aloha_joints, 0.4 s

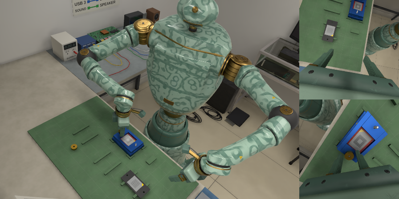R joints 80 32 -90 108 106 -104 161, 425 -109 59, 0 -1 -100, 78 63 -1, 40. L joints 104 48 -111 85 148 -78 123, 514 220 142, -12 -48 -87, -97 24 1, 93. Torso joints 324. Base. Camera 1040 259 935, -68 -28 -68, -49 86 13
[1.810, 0.842, -1.932, 1.479, 2.591, -1.369, 2.149, 0.85, 1.396, 0.552, -1.578, 1.886, 1.843, -1.818, 2.807, 0.36, 0.324, 0.000, 0.000, 0.000]

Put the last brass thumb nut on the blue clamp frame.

[1.813, 0.842, -1.932, 1.480, 2.592, -1.371, 2.151, 0.85, 1.425, 0.594, -1.476, 1.825, 1.950, -1.921, 2.376, 0.40, 0.323, 0.000, 0.000, 0.000]
